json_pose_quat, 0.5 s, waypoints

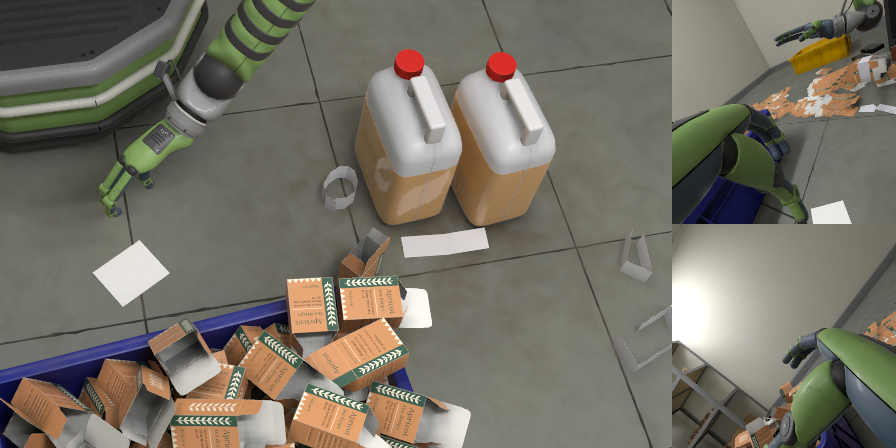R 644 -251 377, 52 85 9, 83 -53 20, 118, tips 15 -28 141, 23 110 144, 6 110 144. L 541 107 239, 10 -27 -96, -59 76 -28, 66, tips 15 0 145, 23 -81 144, 6 -81 144. Camera 1466 59 1765, -46 20 -86, 23 97 10
{"right": {"position": [0.644, -0.251, 0.377], "rotation": [0.295, -0.554, -0.388, -0.675], "gripper": 0.118, "thumb": [0.015, -0.028, 0.141], "index": [0.023, 0.110, 0.144], "middle": [0.006, 0.110, 0.144]}, "left": {"position": [0.541, 0.107, 0.239], "rotation": [0.003, -0.315, 0.938, -0.147], "gripper": 0.066, "thumb": [0.015, 0.000, 0.145], "index": [0.023, -0.081, 0.144], "middle": [0.006, -0.081, 0.144]}}

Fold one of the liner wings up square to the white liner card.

{"right": {"rotation": [0.295, -0.553, -0.388, -0.675]}, "left": {"position": [0.551, 0.077, 0.217], "rotation": [0.016, -0.253, 0.966, -0.053]}}
